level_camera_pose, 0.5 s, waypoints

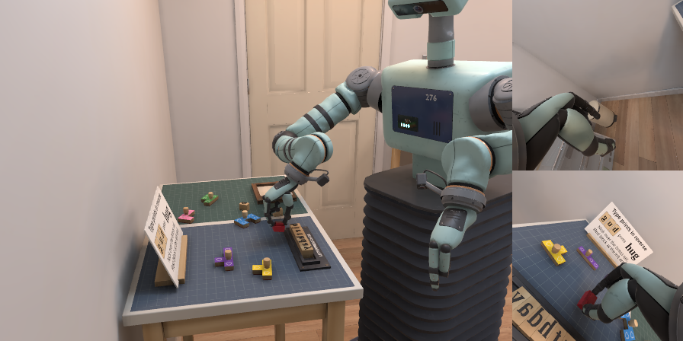R 38 430 899, 0 100 0, -99 0 -16, 12, tips 13 21 104, 13 52 105, 6 38 53. L 287 376 564, 0 100 0, 59 0 81, 26, tips 12 -13 104, 12 -66 105, 5 -36 62. Base. Camera 497, -1 31 95, 100 4 0
R509607475500600500401500484012t500500500i500500500m500500500 L572594391500600500559500581026t500500500i500500500m500500500 B500500500

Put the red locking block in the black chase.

R526609453500600499401500486000t501513497i502487496
